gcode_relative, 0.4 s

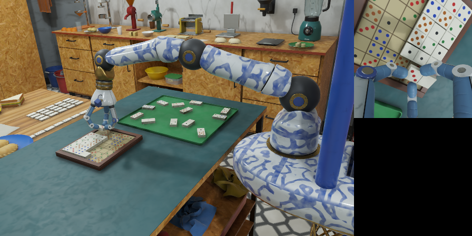R 695 197 44, 2 23 -97, 100 5 3, 26, tips 0 -19 131, 21 10 132, -20 9 132. Base. Camera -110 892 546, 51 -75 -42, -84 -54 -5

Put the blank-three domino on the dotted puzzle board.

G91 G1 X2.9 Y1.3 Z-17.1 A0.0 B-2.0 C0.0 S11.0
